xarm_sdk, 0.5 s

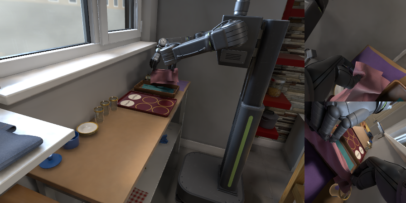R 564 -226 134, 26 0 -97, -9 100 -2, 0, tips 16 40 101, 16 48 106, 4 32 102, -11 39 102, -23 40 92. L 419 -227 136, 5 1 -100, 0 100 1, 0, tips 17 -37 101, 18 -48 106, 3 -36 104, -11 -38 103, -23 -39 92. Base. Camera 114 1102 514, 29 -86 -43, -94 -34 5
right.set_servo_cartesian([564.0, -226.4, 134.2, -178.9, 14.8, -174.8])
right.set_gripper_position(0)
right.move_thumb(15.6, 39.8, 100.5)
right.move_index(15.9, 48.2, 106.2)
right.move_middle(4.2, 32.5, 102.4)
right.move_ring(-10.6, 38.5, 102.5)
right.move_little(-22.8, 40.0, 91.9)
left.set_servo_cartesian([418.8, -226.8, 136.2, 179.5, 2.7, -180.0])
left.set_gripper_position(0)
left.move_thumb(17.3, -37.3, 101.1)
left.move_index(17.7, -48.0, 105.6)
left.move_middle(3.0, -35.7, 104.3)
left.move_ring(-10.7, -37.9, 102.6)
left.move_little(-22.7, -39.4, 92.0)
base.move(0.0, 0.0, 0.0)

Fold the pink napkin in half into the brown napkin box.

right.set_servo_cartesian([567.5, -197.3, 108.4, -178.7, 14.9, -174.8])
right.move_thumb(14.6, 46.7, 97.6)
right.move_index(16.3, 33.9, 100.4)
right.move_middle(4.2, 32.9, 102.7)
right.move_ring(-10.6, 39.3, 102.5)
right.move_little(-22.7, 40.6, 92.0)
left.set_servo_cartesian([421.2, -198.1, 109.2, 181.2, 2.7, -180.0])
left.set_gripper_position(1)
left.move_thumb(14.3, -44.3, 98.1)
left.move_index(17.0, -37.0, 101.4)
left.move_middle(3.9, -32.6, 102.3)
left.move_ring(-10.7, -38.5, 102.6)
left.move_little(-22.7, -40.0, 92.0)
base.move(0.0, -0.2, 0.0)
